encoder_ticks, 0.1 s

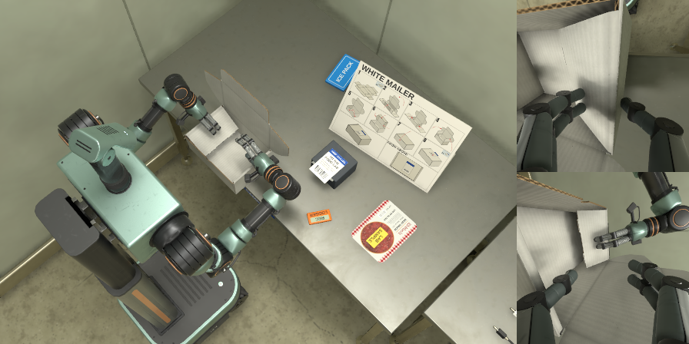R joints 6 -6 102 64 -93 -73, 459 11 951, 7 94 -34, 1 34 94, 72, tips 0 -45 146, 12 44 147, -12 44 147. L joints 3 9 118 28 -106 -80, 449 195 879, 20 -31 -93, 6 95 -31, 49, tips 0 34 145, 12 -33 146, -12 -32 146. Torso joints 728. Base. Camera -24 -678 2672, 24 32 -92, 74 -67 -4
2116,1983,3204,2781,990,1217,72,0,-45,146,12,44,147,-12,44,147,2081,2149,3387,2367,845,1138,49,0,34,145,12,-33,146,-12,-32,146,728,0,0,2048

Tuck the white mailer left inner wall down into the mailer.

2111,1986,3179,2803,1004,1197,80,0,-53,145,12,44,146,-12,44,146,2070,2023,3358,2131,851,1041,47,0,33,145,12,-30,146,-12,-31,147,727,0,0,2048
